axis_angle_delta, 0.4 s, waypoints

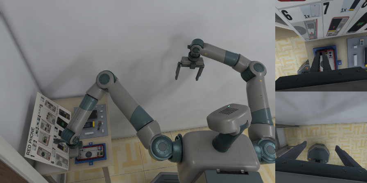R 618 23 289, 0 0 -100, 0 -100 0, 128. L 160 695 36, 0 0 -100, 98 18 0, 10. Base. Camera -321 378 1225, 65 -2 -76, 2 -100 4

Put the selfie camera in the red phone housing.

right position: 0.0 0.0 0.0; rotation: -0.99 0.16 -0.05 0.1
left position: -0.1 0.0 -0.1; gripper: 1.5
base: 0.0 0.0 0.0
